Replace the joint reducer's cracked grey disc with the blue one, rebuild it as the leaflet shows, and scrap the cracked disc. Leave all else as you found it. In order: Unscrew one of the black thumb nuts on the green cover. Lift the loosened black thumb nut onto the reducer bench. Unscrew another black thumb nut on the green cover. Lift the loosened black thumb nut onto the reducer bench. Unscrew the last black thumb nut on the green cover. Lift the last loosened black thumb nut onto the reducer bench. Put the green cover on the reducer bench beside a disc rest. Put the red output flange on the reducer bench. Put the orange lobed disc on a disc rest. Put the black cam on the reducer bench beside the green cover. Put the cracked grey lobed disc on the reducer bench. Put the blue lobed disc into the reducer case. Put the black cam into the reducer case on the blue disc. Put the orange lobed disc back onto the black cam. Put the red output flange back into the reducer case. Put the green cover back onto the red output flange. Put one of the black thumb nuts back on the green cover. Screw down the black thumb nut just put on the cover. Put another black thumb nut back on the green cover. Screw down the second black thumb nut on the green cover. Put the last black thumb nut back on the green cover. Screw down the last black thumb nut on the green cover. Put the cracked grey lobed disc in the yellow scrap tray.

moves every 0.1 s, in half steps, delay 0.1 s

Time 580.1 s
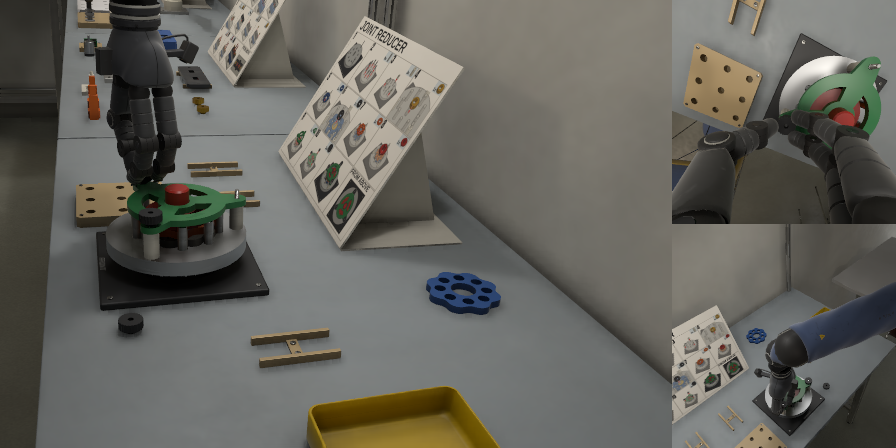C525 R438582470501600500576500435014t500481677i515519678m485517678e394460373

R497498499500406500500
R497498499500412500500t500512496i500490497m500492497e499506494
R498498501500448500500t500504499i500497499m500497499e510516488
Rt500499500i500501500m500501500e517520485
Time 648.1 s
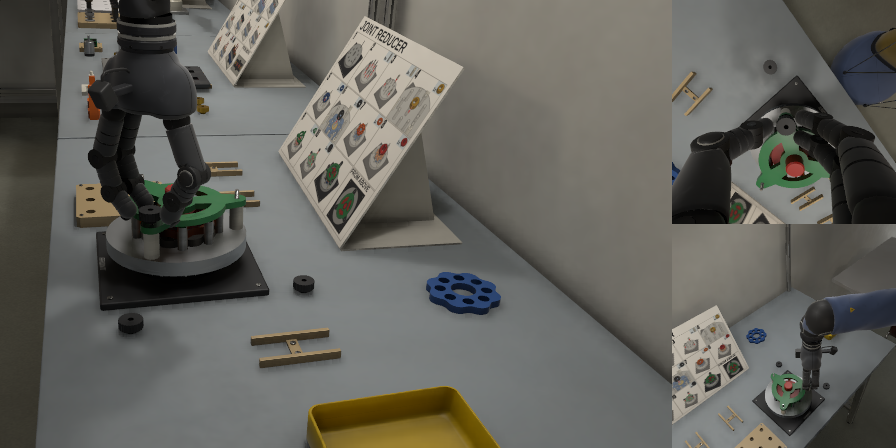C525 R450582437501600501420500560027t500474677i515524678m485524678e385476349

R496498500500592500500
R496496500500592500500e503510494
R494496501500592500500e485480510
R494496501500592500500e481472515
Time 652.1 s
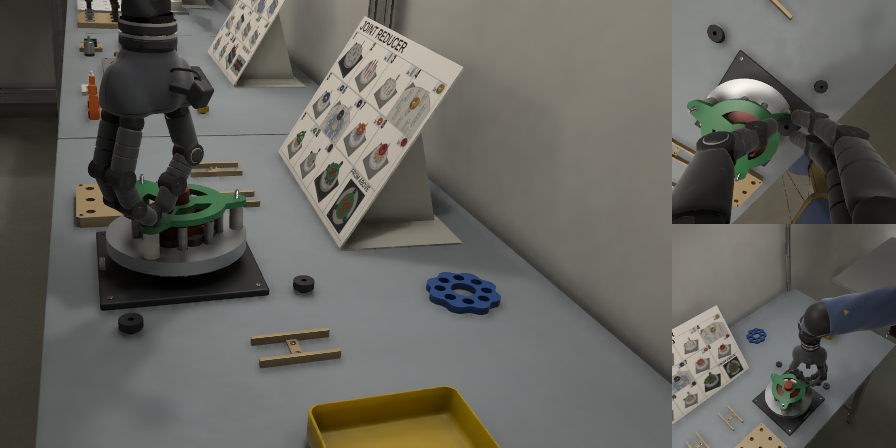C525 R450582438500600501456501410015t500481676i515519678m485518678e375459362

R496498500502410499500e502508490
R496496500502412499500
R495496498500412500500
R494496501499414498500e510518484
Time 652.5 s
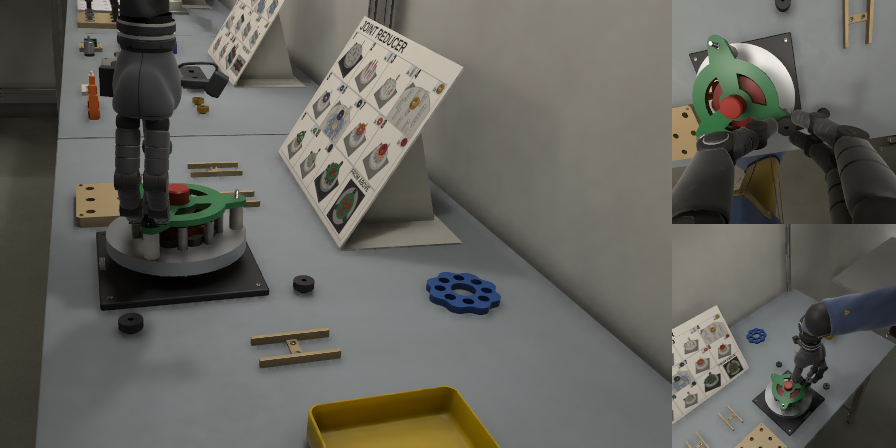C525 R450582438500600501524501403015t500481676i515519678m485518678e374458362

R496494500499412498500e515530472
R496494497500410500500
R496490497500408500500
R496482500500432500500
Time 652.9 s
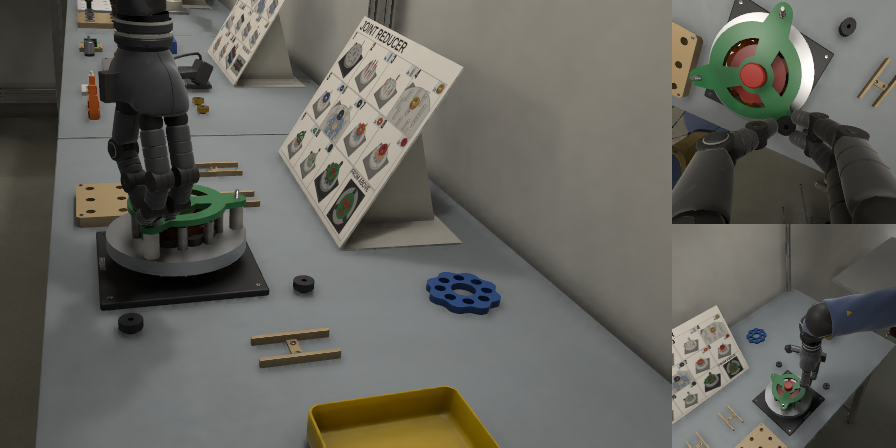C525 R449581438501600501580500440015t500481676i515519678m485518678e375460360

R496476500500470500500e498506492
R497480499e504514487
hold
Rt500508497m500494498
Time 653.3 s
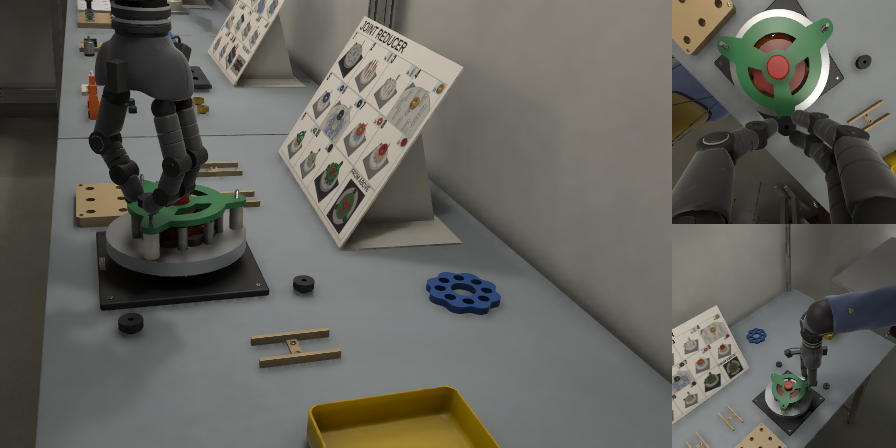C525 R449578438501600501591500459015t500481676i515519678m485518678e374461358

Rt500507498i500494498m500496499
hold
R500494496500516500500m500495498e517528476
R504488487500544500500e524544463
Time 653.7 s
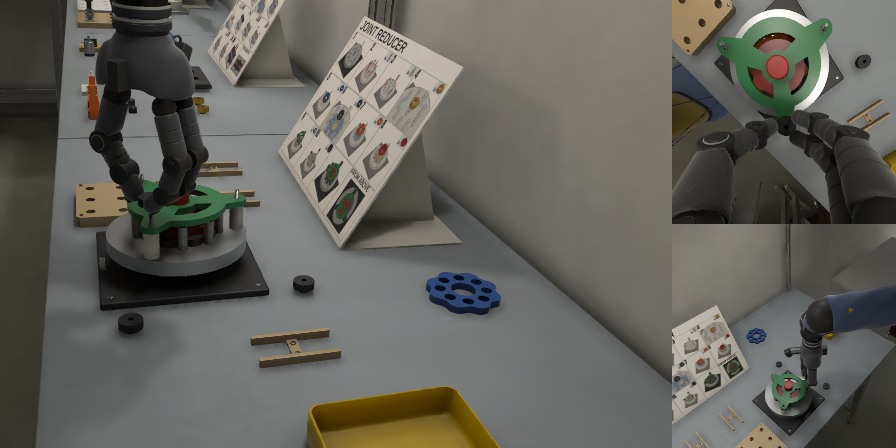C525 R449577438501600500591500458016t500480677i515519678m485519679e375463357

R512488471500564500500e513534468
R519490459498572501500t500509497i500493497m500494498e501520479
R521494453498578501500e496516484
R522498450497582499500t500510496i500492497m500493498e489504492
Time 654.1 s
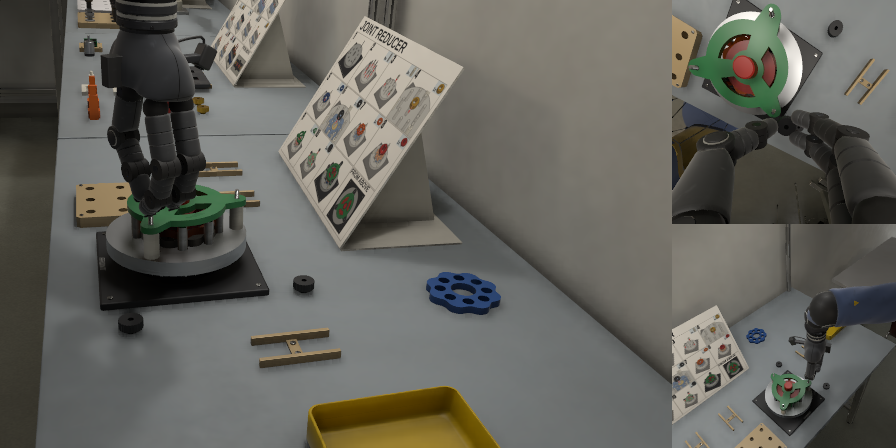C525 R453576430500600501560501420016t500481677i515519678m485518678e375469351

R522502450497584499500e491504491
R522508450497588499500
R521520453498590501500
R519528459499590498500
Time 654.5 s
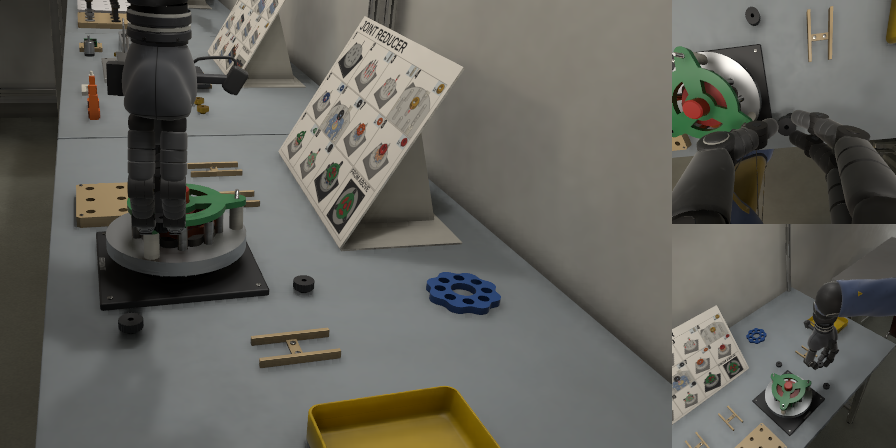C525 R458578419500600501497501400015t500481676i515519678m485518678e375472348

R514536466499588498500e509524482
R511540469497586499500e510520486
R509542475497584499500e517530480
R509548475499582498500e507510496
